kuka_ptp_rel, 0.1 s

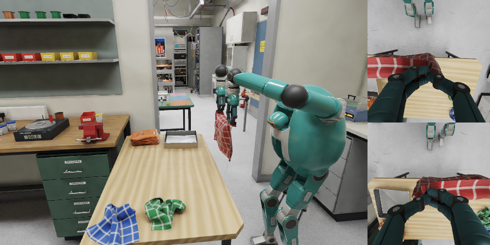R joints 109 54 -72 91 108 -99 -30, 464 -125 324, 1 0 -100, -4 100 0, 0, tips 0 -4 141, 12 5 144, -12 5 144. L joints 108 51 -71 90 -73 99 152, 463 104 321, 0 0 -100, 4 100 0, 0, tips 0 3 141, 12 -7 144, -12 -6 144. Torso joints 481. Base. Camera 826 1105 668, -10 -94 -32, -99 11 -2

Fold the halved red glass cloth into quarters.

R: PTP_REL {A1 0.09, A2 0.27, A3 0.10, A4 0.61, A5 0.11, A6 0.02, A7 0.39}
L: PTP_REL {A1 0.09, A2 0.24, A3 0.10, A4 0.61, A5 0.11, A6 -0.02, A7 0.41}
